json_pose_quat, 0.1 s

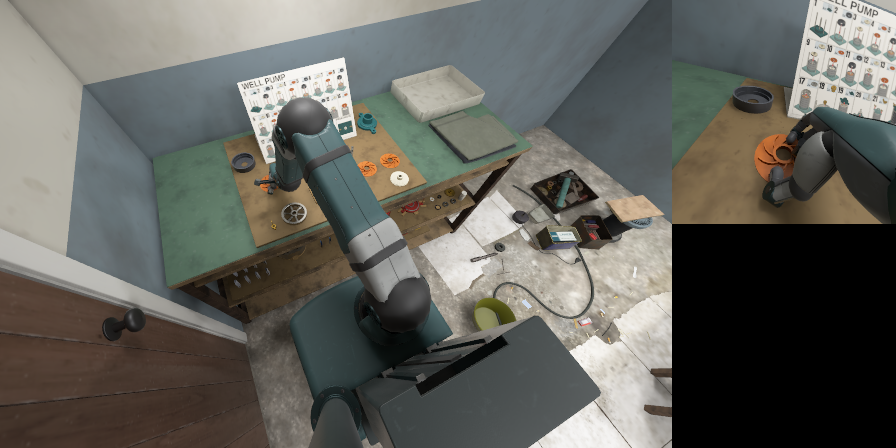R 691 120 18, 23 40 -89, 93 -36 8, 27, tips 16 18 107, 16 76 107, 6 43 74. Base. Head -24 60. Camera 1 145 797, 46 -21 -86, -41 -91 0
{"arm": {"position": [0.691, 0.120, 0.018], "rotation": [0.100, -0.795, -0.558, -0.216], "gripper": 0.027, "thumb": [0.016, 0.018, 0.107], "index": [0.016, 0.076, 0.107], "middle": [0.006, 0.043, 0.074]}, "base": [0.000, 0.000, 0.000], "head": [-0.425, 1.042]}

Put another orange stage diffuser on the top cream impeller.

{"arm": {"gripper": 0.019, "thumb": [0.016, 0.023, 0.107], "index": [0.016, 0.071, 0.108]}}
